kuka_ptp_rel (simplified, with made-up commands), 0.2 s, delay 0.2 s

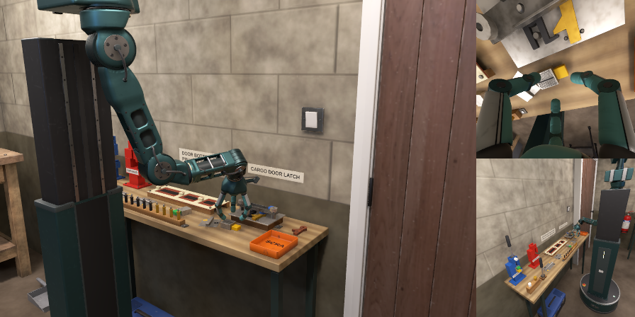R joints -67 12 82 42 -71 118, 156 415 61, -11 7 -99, 55 -82 -12, 57, tips 0 -37 152, 32 18 152, -31 18 152. Torso joints 841. Base. Camera 927 -655 577, -56 80 -23, 82 57 -1

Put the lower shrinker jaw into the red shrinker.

PTP_REL {A1 -0.26, A2 0.04, A3 -0.33, A4 -0.22, A5 0.72, A6 0.50}
GRIP(56.8)
